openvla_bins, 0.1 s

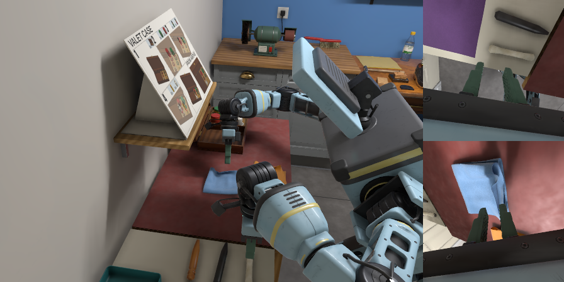R 63 76 1325, -4 100 2, 7 -2 100, 20. L 97 264 849, -1 86 51, 15 -50 85, 34. Base. Camera 818, 2 -85 -52

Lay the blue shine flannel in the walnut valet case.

129 130 125 150 128 127 47 128 128 128 128 128 128 79 128 128 128
